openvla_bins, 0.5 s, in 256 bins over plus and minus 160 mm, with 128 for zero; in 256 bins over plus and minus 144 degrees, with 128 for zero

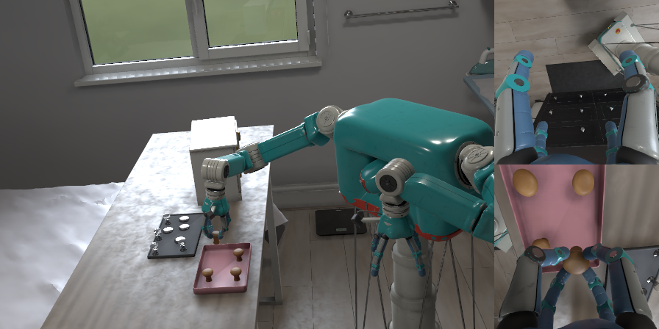R -97 215 1881, -1 93 37, -62 -29 73, 27, tips 0 -21 122, 20 0 122, 0 20 123, -21 0 122. L 351 222 1410, 12 91 40, -57 -27 77, 126, tips 0 73 123, 73 0 123, 0 -73 123, -73 0 123. Base. Camera 1065, -11 -91 -41

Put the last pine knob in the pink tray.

115 141 143 130 128 123 25 128 126 129 132 127 129 128 132 129 124 127 130 128 128 128 128 128 128 255 128 128 128 128 128 128 128 128 128 128 128 128 128 128 128
